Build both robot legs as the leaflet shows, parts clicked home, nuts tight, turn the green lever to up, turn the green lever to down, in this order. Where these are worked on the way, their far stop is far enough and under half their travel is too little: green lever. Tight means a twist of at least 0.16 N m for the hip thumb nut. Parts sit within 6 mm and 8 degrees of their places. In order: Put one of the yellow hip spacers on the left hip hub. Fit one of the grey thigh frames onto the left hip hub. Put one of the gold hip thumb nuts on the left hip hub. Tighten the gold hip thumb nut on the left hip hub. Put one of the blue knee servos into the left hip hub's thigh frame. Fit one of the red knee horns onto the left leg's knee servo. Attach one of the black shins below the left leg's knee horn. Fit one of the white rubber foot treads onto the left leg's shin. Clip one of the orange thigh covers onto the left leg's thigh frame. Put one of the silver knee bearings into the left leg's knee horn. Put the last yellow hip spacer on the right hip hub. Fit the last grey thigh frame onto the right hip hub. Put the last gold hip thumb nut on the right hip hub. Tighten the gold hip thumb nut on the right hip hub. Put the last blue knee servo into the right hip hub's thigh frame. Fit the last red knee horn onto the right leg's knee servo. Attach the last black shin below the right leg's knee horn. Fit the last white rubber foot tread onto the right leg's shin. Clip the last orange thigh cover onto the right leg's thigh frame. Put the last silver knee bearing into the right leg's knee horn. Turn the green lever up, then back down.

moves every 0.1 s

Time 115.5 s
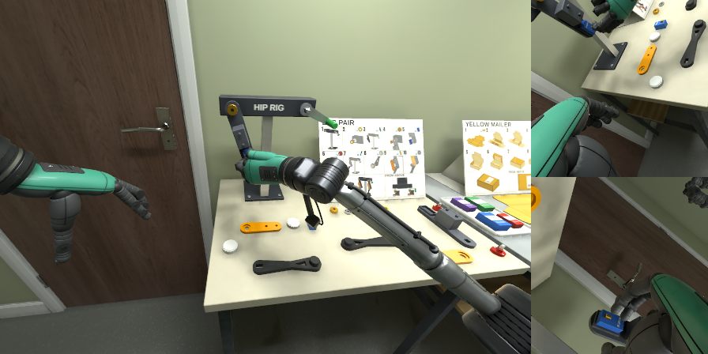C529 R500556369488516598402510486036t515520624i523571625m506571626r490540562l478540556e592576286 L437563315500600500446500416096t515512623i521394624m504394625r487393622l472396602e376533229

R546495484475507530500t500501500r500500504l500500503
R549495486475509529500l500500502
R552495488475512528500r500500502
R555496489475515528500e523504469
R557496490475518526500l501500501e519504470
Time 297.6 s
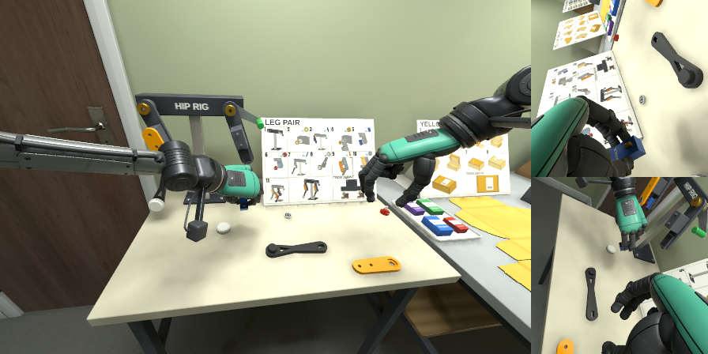C529 R560553331500600500408500538035t515522624i524572625m507572625r490540566l479539560e617556269 L489575357491578562403507478015t515468624i524439625m506438625r490458556l478458551e411510271

L502487496516498500500e483519498
L503485498518498500500e476536501
L501484501519497499500e480541501
L501482503524497499500e483541500
L501478505529497499500
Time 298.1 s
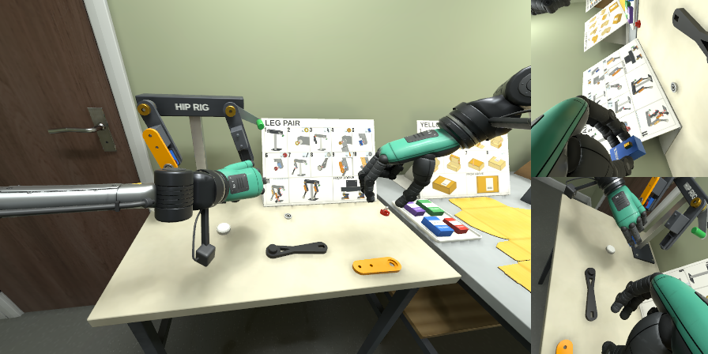C529 R560553331500600500408500538035t515522624i524572625m507572625r490540566l479539560e618556269 L490565358488549586404517478015t515468624i524439625m506438625r490458556l478458551e401526270

L501480508531497499500
L500481513532498498500
L499486519529499498500
L498491522524499499500e508536504
L498495520515499500500e508521504
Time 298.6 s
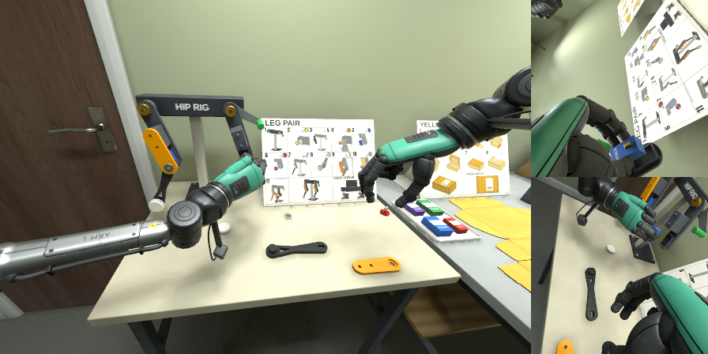C529 R560553331500600500408500538035t515522624i524572625m507572625r490540566l479539560e618556269 L490555367486503599405529486015t515468624i524439625m506438625r490458556l478458551e401549272

L498498515506500500500e506509504
L498499509
hold
hold
hold
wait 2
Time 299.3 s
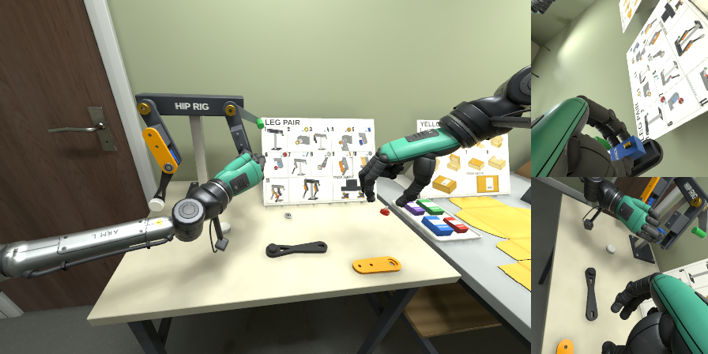C529 R560552331500600500408500538035t515522624i524572625m507572625r490540566l479539560e618556269 L489555370487500599405529487015t515468624i524439625m506438625r490458556l478458551e402551273

L501501508501500497500
L501501516501500494500
L500501515500500495500
L500500510
L500499504
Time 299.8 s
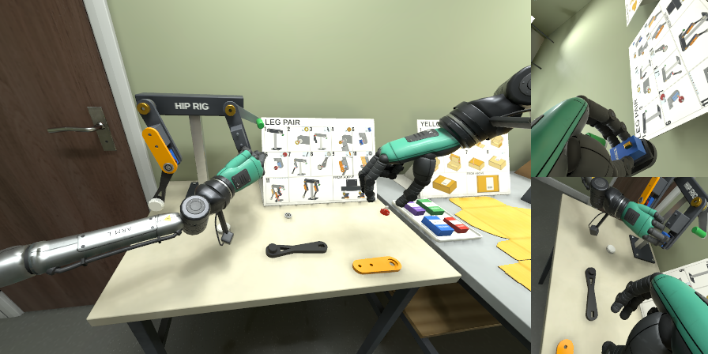C529 R560553331500600500408500538035t515522624i524572625m507572625r490540566l479539560e618556269 L490555376487501599407535487015t515468624i524439625m506438625r490458556l478458551e406554274

L499499501
hold
hold
Lt503478492i498513495m500511495r500499500
L500499500
L499499501500501500500
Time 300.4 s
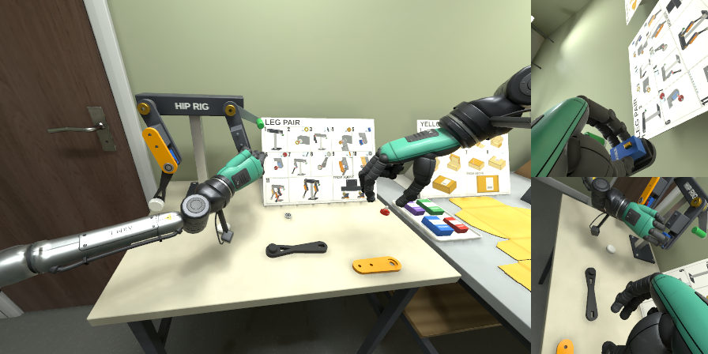C529 R560553331500600500408500538035t515522624i524572625m507572625r490540566l479539560e618556269 L489555376487501599407535487014t515468624i524439625m506438625r490458556l478458551e406555274

L499499502
L499499503
L500499503
L500499503
hold
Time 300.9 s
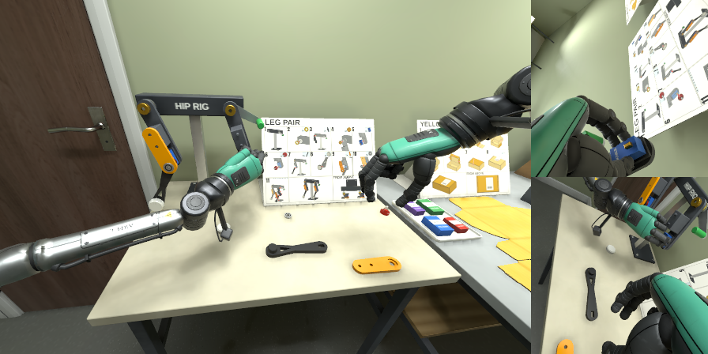C529 R560553331500600500408500538035t515522624i524572625m507572625r490540566l479539560e618556269 L489555378487501599407535488014t515468624i524439625m506438625r490457556l478458551e406555275

L500500502
L499500502
L499499502
L499499503
L499500504
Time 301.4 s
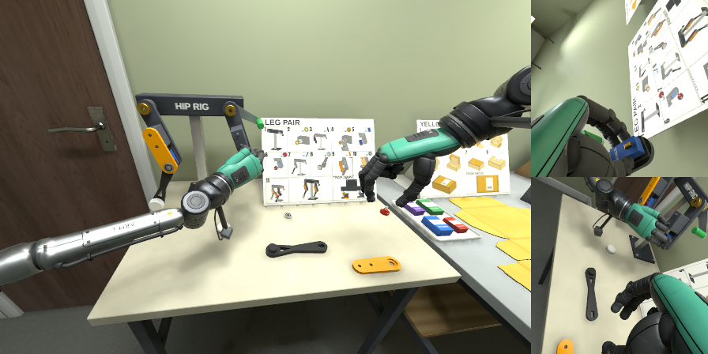C529 R560552331500600500408500538035t515522624i524572625m507572625r490540566l479539560e618556270 L489555379488501599407535488014t515468624i524439625m506438624r490457556l478458551e407555275

L499500505
hold
L500500501
hold
hold
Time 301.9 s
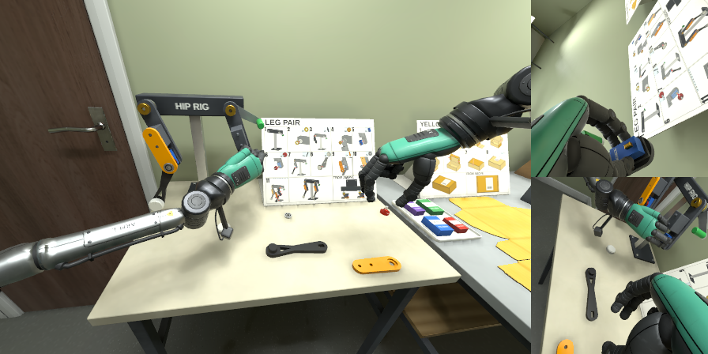C529 R560552331500600500408500538035t515522624i524572625m507572625r490540566l479539560e618556269 L489555379488501599407535488014t515469624i524440625m506439624r490457556l478458551e407555275

L499500501t504477492m499510496
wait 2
L499500503
L498500504t505469487i497515494m499514494
L498500505t506467485i497516493m499515493
L498500507i497517493
hold
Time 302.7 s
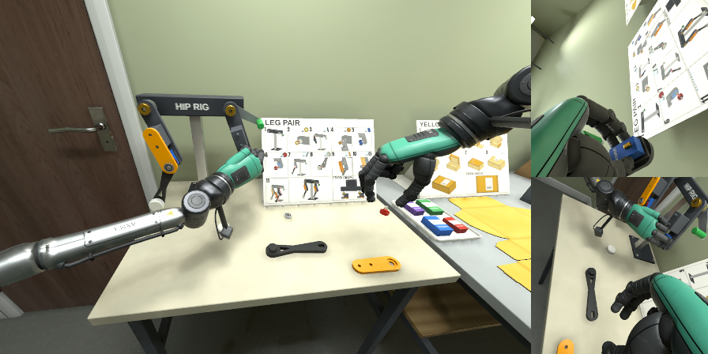C529 R560552331500600500408500538035t515522624i524572625m507572625r490540566l479539560e618556270 L489555379488501599407535488014t515468624i524440625m505439624r490457556l478458551e407555276

hold
hold
L498500507
L497500509
L497500510
L497500511t504467485i497516494m500514494
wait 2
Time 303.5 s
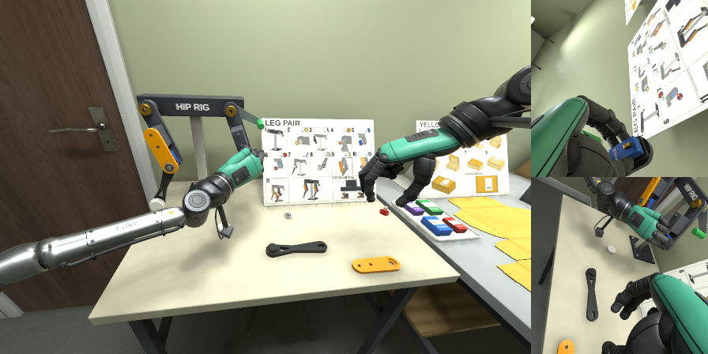C529 R560552331500600500408500538035t515522624i524572625m507572625r490540566l479539560e618556270 L489555380488501599407535489014t514468624i523440625m505439624r490457556l478458551e408556276

Rt501499500i500501500
Rt500492502i498510502m499491495
Rt500480502i496522502m498476477
Rt500472499i495528499m499475462
Rt500475497i494522496m502485462
Ri495512497m501495476
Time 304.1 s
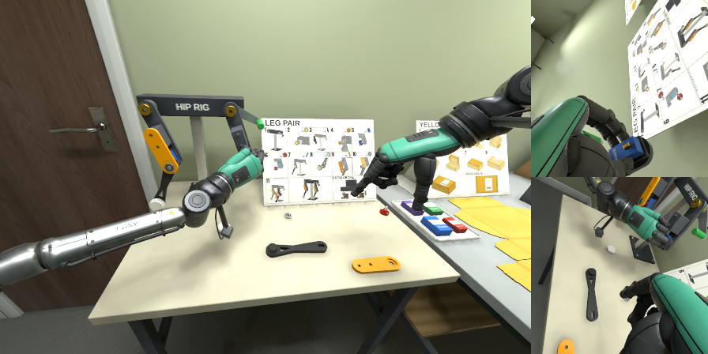C529 R560552331500600500408500538067t515492624i517603625m506545583r490540566l479539560e618556270 L489555380488501599407535489014t514468624i523440625m505439624r490457556l478458551e408556276

Rm500498490
Ri499502499m500499494
Rm500500496
hold
hold
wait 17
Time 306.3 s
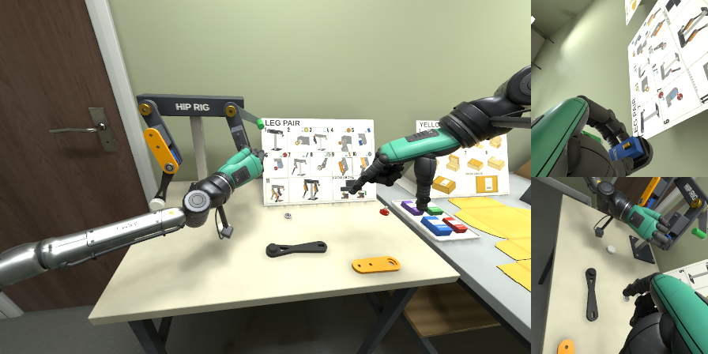C529 R560552331500600500408500538072t515488623i515606623m506544575r490540566l479539560e618556270 L489555380488501599407535489014t514468624i523440625m505439624r490457556l478458551e408556276

R501501509500503500500t500501501i499494502 L497499508t504471488i498514495m500512495
R503502517500508500500t500506501i499486502 L498500505t501487496i499506498m500505498
R507506526499519500500t501512501i500483498 L498500502t500501500i500499500m499500500
R512510531500531500500t500514501i500488495 L499500500499500500500t500501500m500499500
R518513534500538500500i500491489 L499500497t500501500i500499500m500499500
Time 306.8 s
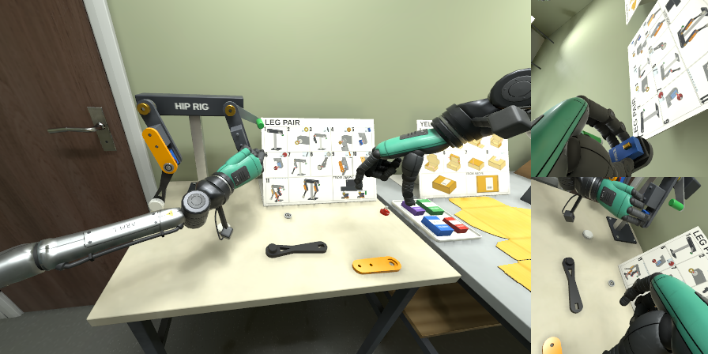C529 R563555340500600499422500562052t515499626i515588623m506544575r490540566l479539560e617556270 L489555379488501599407535488018t514471624i523438625m505438624r490457556l478458551e407555275

R521515535500541500500i501489485 L500500492t500502500i500498500m500498500
R523517536501543500500t500501497i501490488 L500501479498500498500t500504500i500496500m500496500
R525519535501543500500t501505493i501497494 L497502466494500495500t501510500i500489500m500489500r500501504l500502504e482494488
R525520533501542500500t501511485i500498498 L488500458486499489500t501514500i500485500m501484500l500501503e474486482
R526521533501542499500t500511484 L479498455478497484500t501512500i501487500m501488500r500502507l501502506
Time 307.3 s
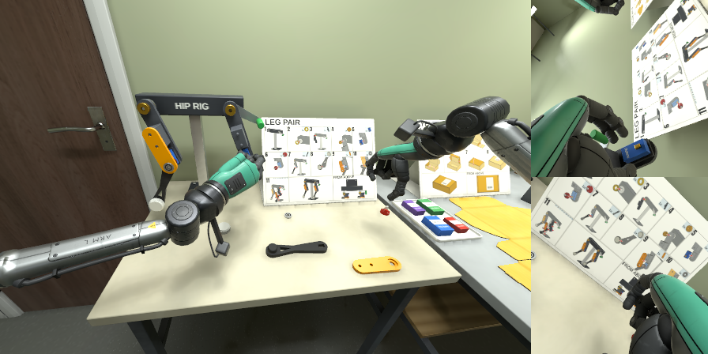C529 R576565359499600499488501599035t516510618i516576608m506544575r490540566l479539560e616557271 L487556366488513598410541484038t515480624i523427625m505426625r490458559l478460554e399552270

R526522532501543499500t500508491i500499500 L471499461473496482500
R526522531501543499500t500502503i501494499m500500498r500500499l500500499 L466498470471494481500m500498500r500501505l501501504
R527523530501542499500t500497502i500499500m500500499r500499500 L463497478471492481500m500499500r500500502
R527525528500542499500t500500498i500498500r500500499 L461497482471490482500m500500501r500500502e481474473
R526526526500543499500t500510494i501493498m500500498r500500498l500501498 L460497486471489484500l500500501
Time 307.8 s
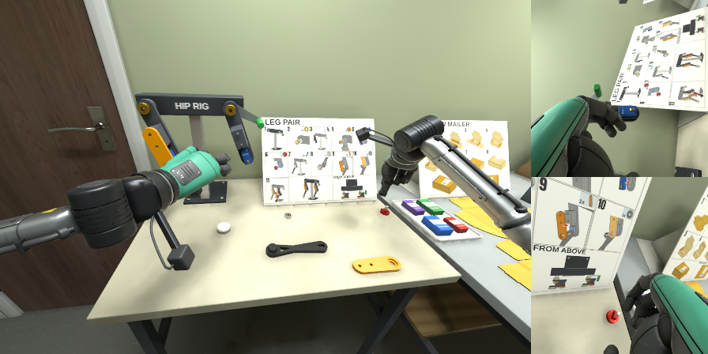C529 R590577376499600499562502578028t516516610i517573607m506544574r490540566l479539559e605561283 L469557349490563577432552449052t515487624i524420625m506420625r490460565l479461559e385541254

R525525523500543499500t501518493i502486494m500500497r500500497l501500497 L461498488471488485500
R524525519500542499500t500497499i499504501m500500501r500500501l500500501 L462499491472487487500
R523525516501540498500t500495500i498508503 L463500492472486488500
R519523509501536498500t500492501i498511503l500500502 L464502491471485490500
R514520502500530499500 L466505490471485492500
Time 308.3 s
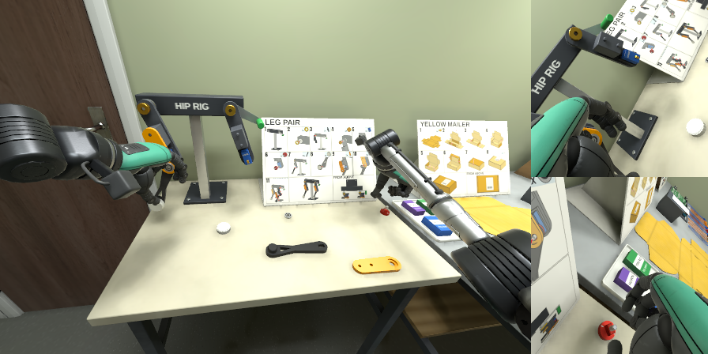C529 R603591385499600500599501514024t516520607i516573608m506544574r490540566l479539559e585557298 L448559342496595532460528413052t515487624i524420625m506420625r490460566l479461560e381534246

R509516497500519499500t500499500 L474507489474486494500e502490502
R505511494500509499500 L481508488478488496500e503492504
R503506495 L489508489486492498500
L496508490494496499500
L499505494498499500500
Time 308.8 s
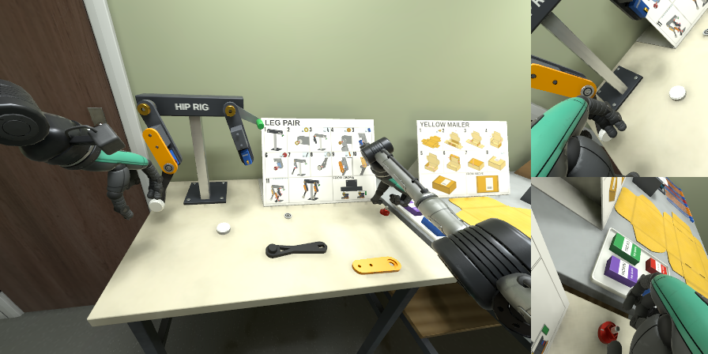C529 R605596384500600499600500496025t516519607i516575607m506544574r490540566l479539559e580556300 L439564335501600500479500402052t515487624i524420625m506420625r490460566l479461560e381532247

L499502498
hold
hold
R500506498
R499513496501501500500
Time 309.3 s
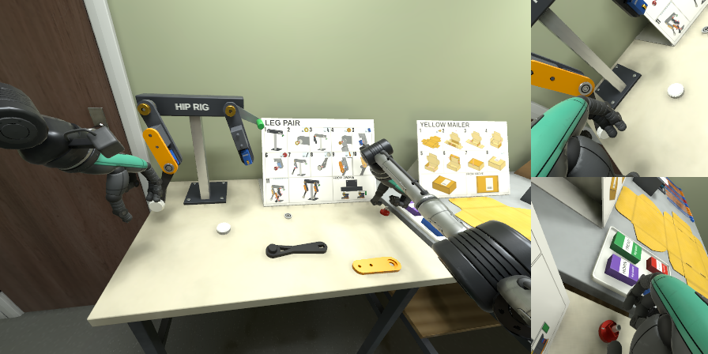C529 R605598384500600500600500496025t516519607i516575607m506544574r490540566l479539559e581557299 L439564335501600499478499402052t515487624i524420625m506420625r490460566l479461560e381532246

R499516497
R499514499
R499508500
hold
hold
R500500500
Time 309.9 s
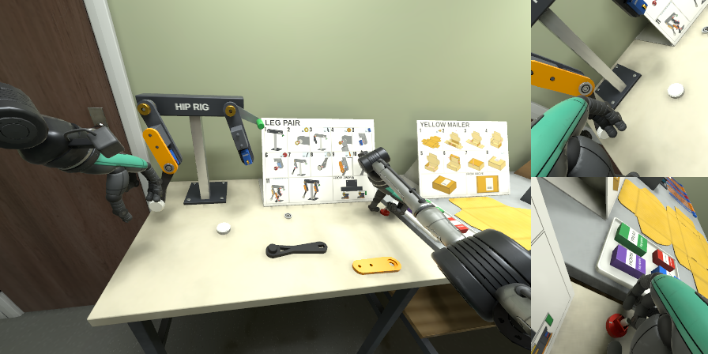C529 R605603383500600500600500495025t516519607i516575607m506544574r490540566l479539559e581560298 L439564335500600499478499402052t515487624i524420625m506420625r490460566l479461560e381532246

R500502500
R500504500
R500505500
R500504500
R501504499
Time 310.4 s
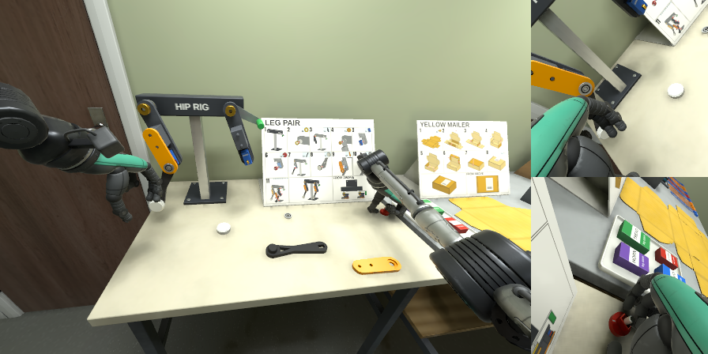C529 R605605383500600500600500495025t516519607i516575607m506544574r490540566l479539559e581561298 L439564335500600499478499402052t515487624i524420625m506420625r490460566l479461560e381532246

R501505499
R500499500i500500501
R500499500
hold
hold
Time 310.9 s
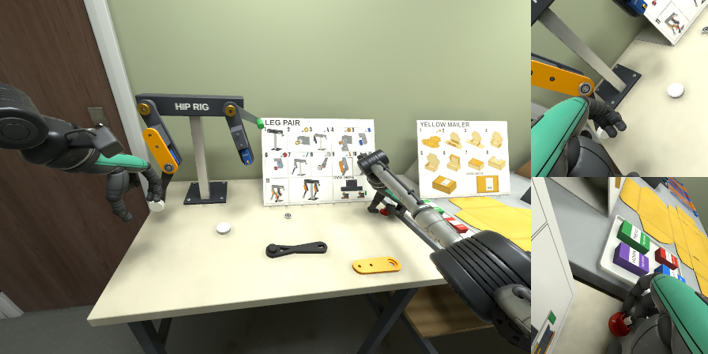C529 R605605383500600500600500495025t516519607i516575608m506544574r490540566l479539559e581561298 L439564335500600499478499402052t515487624i524420625m506420625r490460566l479461560e381532246

hold
hold
Rt500504500i500496500
Rt501504500i501495500
Ri501495500
Ri501495500
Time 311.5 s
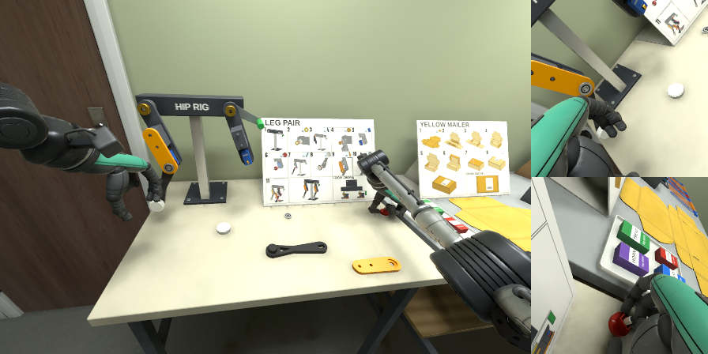C529 R605605383500600500600500495019t517523607i517570607m506544574r490540566l479539559e581561298 L439564335500600499478499402052t515487624i524420625m506420625r490460566l479461560e381532246

Rt500501500i500495500
Rt500503500i500495500
Rt500504500i500495500
Rt500504500i500495500
Rt500502499i500497499
R500501499t500506497i501494497m500500497r500500497l500501498
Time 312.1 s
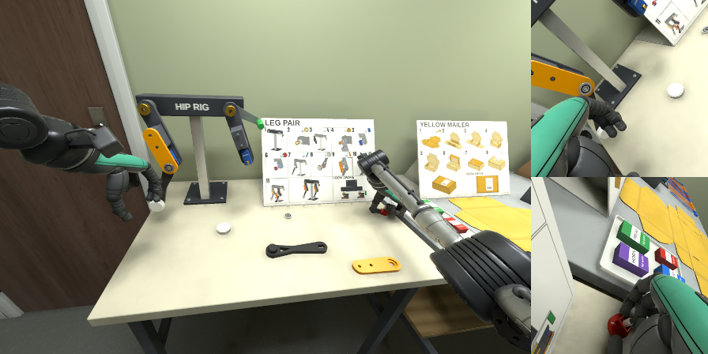C529 R605605383500600500600500495014t517525607i517565608m506544574r490540566l479539559e581561298 L439564335500600499478499402052t515487624i524420625m506420625r490460566l479461560e381532247

Rt501510496i502490495l501500497
R500500500m500500497r500500497l501500497
Rt501511496i502488495m500500497r500500497l501501498
Rm500500497r500500497l500500498
Rm500500497r500500497l500500498
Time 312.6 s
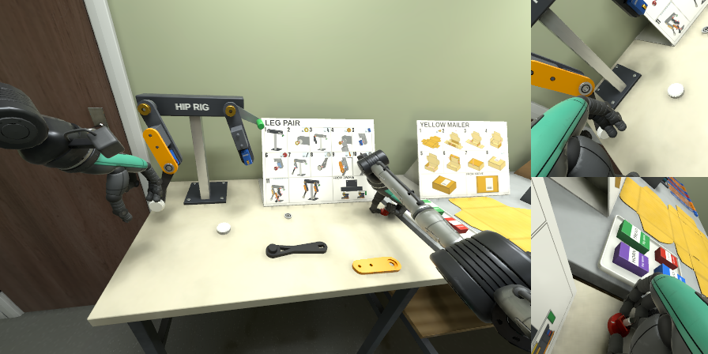C529 R605605383500600500600500495013t517527607i517565608m506544569r490540561l479540555e581561298 L439564335500600499478499402052t515487624i524420625m506420625r490460566l479461560e381532247

hold
Rm500500497r500501497l500501498
R499499500501499500500
R496496499502496500500m500500497r500501498l500501498
R492492497504491500500
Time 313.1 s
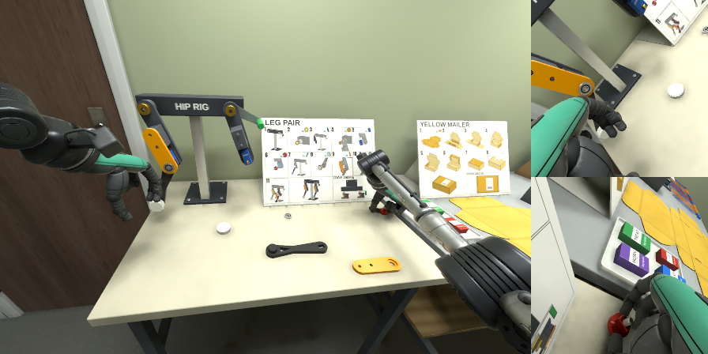C529 R604604383500600502600500500013t517527607i517565608m506544565r490541558l478541552e583562297 L439564335500600499478499402052t515487624i524420625m506420625r490460566l479461560e381532246

R485489495508483500500m500501498r499501499
R481488493511477500500l500501499
R475486492513472498500
R466483490516467496500r500501499
R459481489517464494500
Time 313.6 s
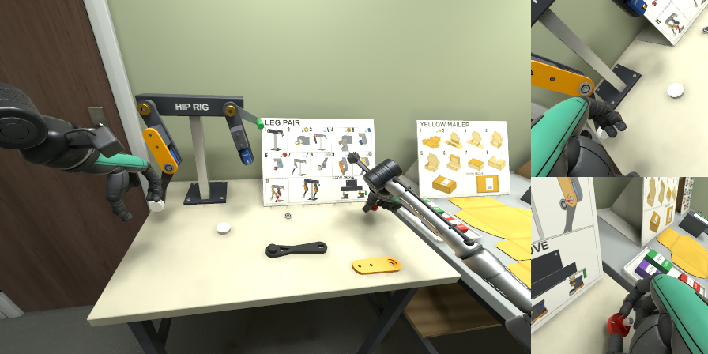C529 R590596379498597526588489547013t517527607i517565608m506545563r490542556l478542551e601572281 L439564335501600499478499402052t515487624i524420625m506420625r490460566l479461560e381532246

R455480488518464491500e534496465
R453480488519464489500
R452482487519465487500
R451482488519466485500
R451482488519467483500
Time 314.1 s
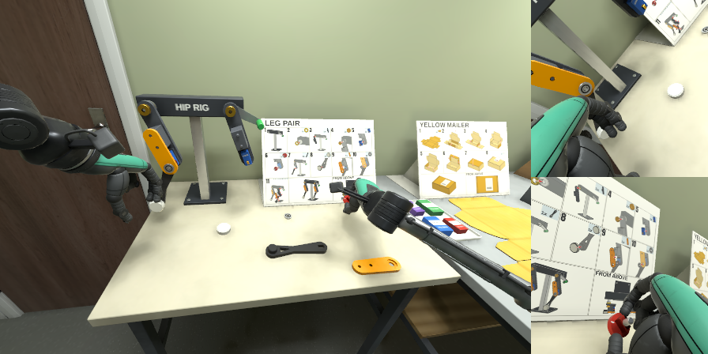C529 R564586374494583555536450579013t517527607i517565608m506545563r490542556l478542551e615569266 L439565335501600499478499402052t515487624i524420625m506420625r490460566l479461560e381532247

R451483489520469481500
R450483489521471479500
R450483490521472477500e501499500
R450483491521474475500
R451483491521476473500
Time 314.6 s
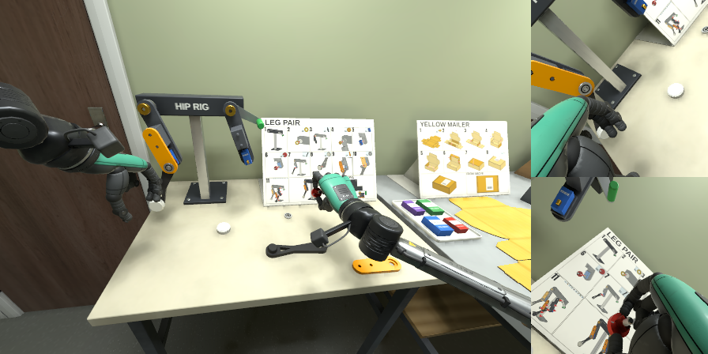C529 R537575369491561579470423556013t517527607i517565608m506545563r490542556l478542551e616568264 L439564335500600499478499402052t515487624i524420625m506420625r490460566l479461560e381532246

R451483492522478472500
R451484493522480470500
R452485495522482469500
R453485496522484468500
R454485497522487467500
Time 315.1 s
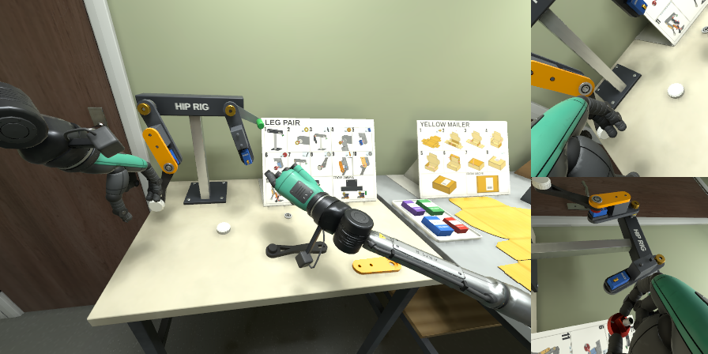C529 R511566366489532594417444509013t517527607i517565608m506545563r490542556l478542551e610568274 L439564335500600499478499402052t515487624i524420625m506420625r490460566l479461560e381532246

R457485500522489466500e484473532
R459486502522491466500e482467533
R465489505520494469500e481467529
R473492507518497473500
R482493508512498481500
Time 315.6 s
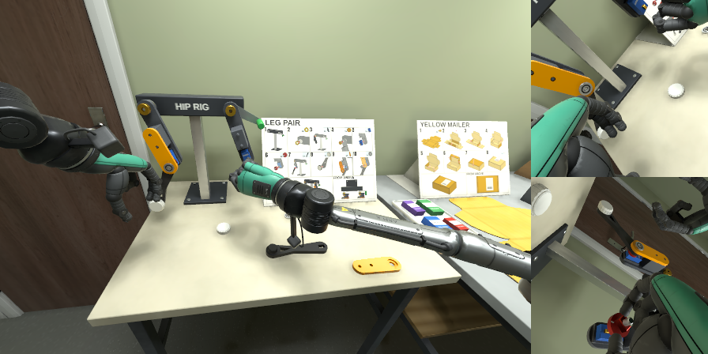C529 R492560368487502599401499487013t517527607i517565608m506545563r490542556l478542551e601554289 L439564335500600499478499402052t515487624i524420625m506420625r490460566l479461560e381532246

R489496509506499490500
R495497507502500496500
R498499503
hold
R500499500
hold
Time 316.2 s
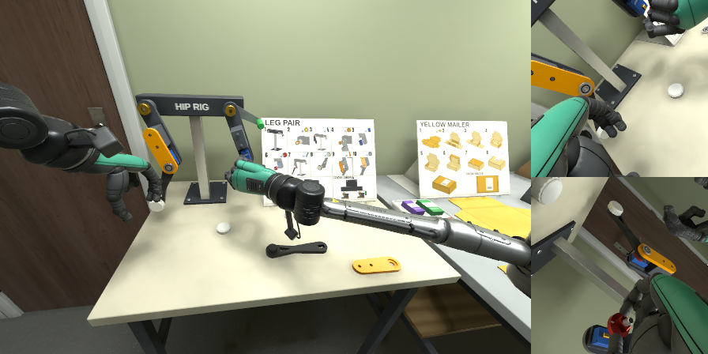C529 R490559371487500599401505487013t517527607i517565608m506545563r490542556l478542551e597550292 L439564335500600499478499402052t515487624i524420625m506420625r490460566l479461560e381532246

hold
R502497507499500500500
R503496513498500499500
R502497513498500499500
R500499510
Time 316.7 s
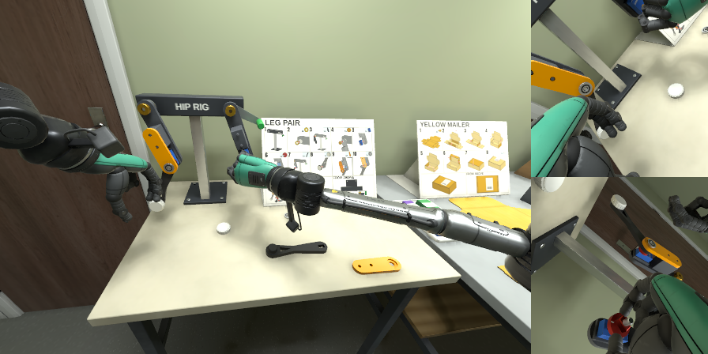C529 R491558376487503599401506487013t517527607i517565608m506545563r490542556l478542551e596548293 L439564335500600499478499402052t515487624i524420625m506420625r490460566l479461560e381532246

hold
R500499501
hold
hold
R500500500
R500500501501500500500
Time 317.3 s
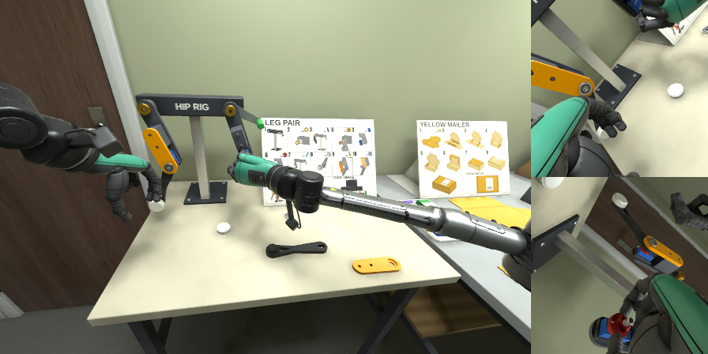C529 R491558377487503599401506487013t517527607i517565608m506545563r490542556l478542551e596548294 L439564335500600499478499402052t515487624i524420625m506420625r490460566l479461560e381532246

R499499502501500499500
R499499503
R499499503
R500500503
R500500502
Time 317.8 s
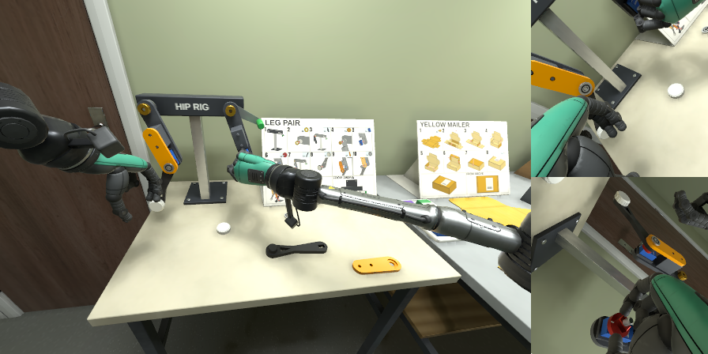C529 R490558378487502599401507487013t518527607i517565608m506545563r490542556l478542551e595547294 L439564335500600499478499402052t515487624i524420625m506420625r490460566l479461560e381532246

R500500502
R500499502
R500499502
R500499503
R500500503
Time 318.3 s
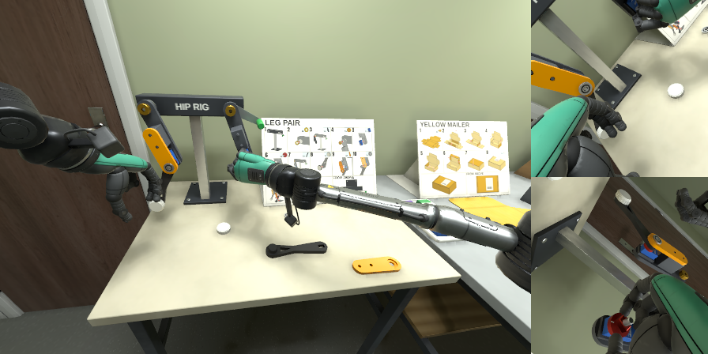C529 R490558379487502599401507487013t518527607i517565608m506545563r490542556l478542551e594547295 L439564335500600499478499402052t515487624i524420625m506420625r490460566l479461560e381532247

R500500504
R500500505
R500500500
hold
R500500501
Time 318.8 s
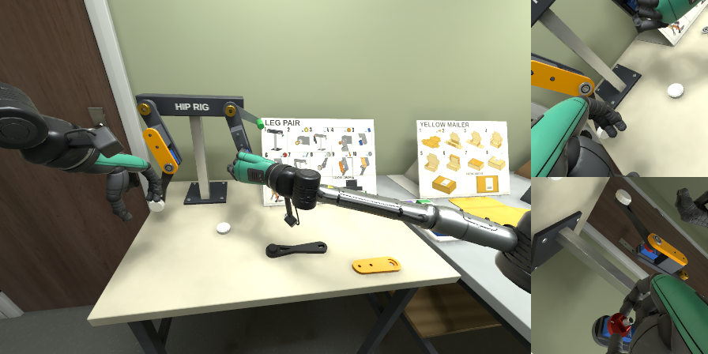C529 R490558379487502599401507487013t518527607i517565608m506545563r490542556l478542551e594548295 L439564335500600499478499402052t515487624i524420625m506420625r490460566l479461560e381532246

hold
hold
Rt499510496r500501499
hold
R499501500
R498502499
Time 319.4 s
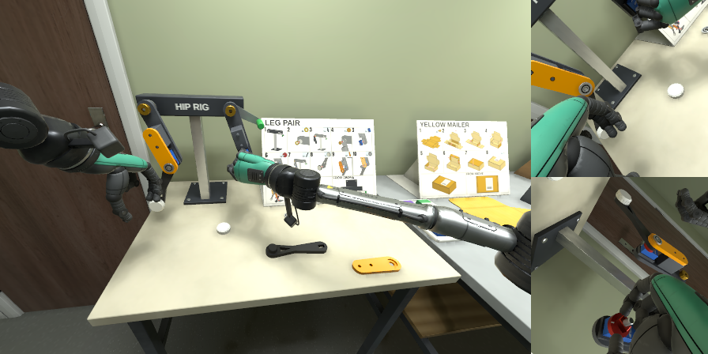C529 R490558379487502599401507487013t517527607i517565608m506545563r490543556l478542551e594548295 L439564335500600499478499402052t515487624i524420625m506420625r490460566l479461560e381532247

hold
hold
R500500500t500509496
R500499501t500504498i501495498
R501498501t500499500i500500501
